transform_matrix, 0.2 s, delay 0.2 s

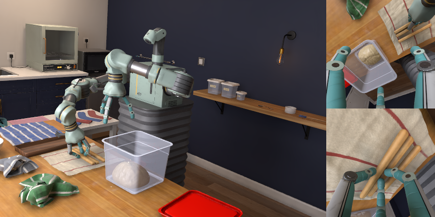R 511 20 928, -38 0 -93, -93 0 38, 21, tips 0 -20 146, 14 10 146, -15 10 146. L 495 234 1173, 0 0 -100, 0 -100 0, 142, tips 0 82 147, 71 -41 147, -71 -41 147. Base. Camera 1334 1316 1579, -70 -67 -25, -70 71 9
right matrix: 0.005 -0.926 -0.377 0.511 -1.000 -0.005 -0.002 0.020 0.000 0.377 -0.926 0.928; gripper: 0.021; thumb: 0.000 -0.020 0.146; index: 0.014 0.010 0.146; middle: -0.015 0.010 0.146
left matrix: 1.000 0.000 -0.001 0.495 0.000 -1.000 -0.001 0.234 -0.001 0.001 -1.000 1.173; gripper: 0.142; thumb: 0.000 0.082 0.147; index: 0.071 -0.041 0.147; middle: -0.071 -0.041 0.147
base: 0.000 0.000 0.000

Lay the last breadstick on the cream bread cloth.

right matrix: 0.006 -0.926 -0.377 0.513 -1.000 -0.005 -0.003 0.019 0.001 0.377 -0.926 0.928; gripper: 0.032; thumb: 0.000 -0.024 0.146; index: 0.021 0.012 0.146; middle: -0.021 0.012 0.147
left matrix: 1.000 0.000 -0.002 0.495 0.000 -1.000 -0.001 0.234 -0.002 0.001 -1.000 1.173
